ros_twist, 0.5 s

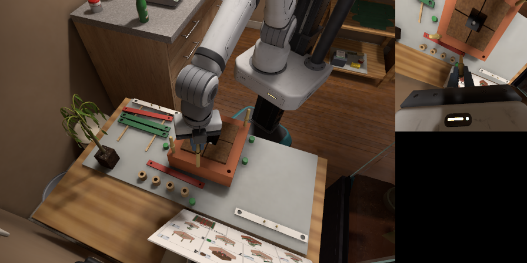R 631 143 254, 1 0 -100, -81 59 -1, 11. Camera 857 387 797, -39 -42 -82, -72 70 -1

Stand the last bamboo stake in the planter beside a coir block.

twist: {linear: {x: -0.119, y: 0.129, z: -0.012}, angular: {x: 0.00, y: 0.00, z: 0.00}}
gripper: {position: 0.000}
